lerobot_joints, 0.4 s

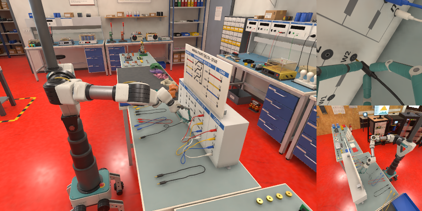R joints 95 28 -124 96 44 -53 -82, 762 -103 909, 62 -4 -79, -78 5 -62, 15, tips 0 -21 200, 10 1 196, -10 1 196. Torso joints 394. Base. Camera 270 -1081 1619, 24 85 -48, 96 -28 -1
{"j1.pos": 94.9, "j2.pos": 27.8, "j3.pos": -124.0, "j4.pos": 95.6, "j5.pos": 43.8, "j6.pos": -53.5, "j7.pos": -82.4, "grip.pos": 8, "thumb_x.pos": 0.0, "thumb_y.pos": -20.6, "thumb_z.pos": 199.6, "index_x.pos": 10.0, "index_y.pos": 1.3, "index_z.pos": 196.1, "middle_x.pos": -10.4, "middle_y.pos": 1.4, "middle_z.pos": 195.9, "t1.pos": 393.8, "forward.pos": 0.0, "left.pos": 0.0, "turn_left.pos": 0.0}

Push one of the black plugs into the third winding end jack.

{"j1.pos": 94.9, "j2.pos": 26.7, "j3.pos": -123.7, "j4.pos": 92.9, "j5.pos": 46.1, "j6.pos": -52.2, "j7.pos": -84.6, "grip.pos": 7, "thumb_x.pos": 0.0, "thumb_y.pos": -20.8, "thumb_z.pos": 199.8, "index_x.pos": -7.9, "index_y.pos": -0.5, "index_z.pos": 189.8, "middle_x.pos": 7.5, "middle_y.pos": -1.0, "middle_z.pos": 189.5, "t1.pos": 393.8, "forward.pos": -0.1, "left.pos": 0.2, "turn_left.pos": 0.0}
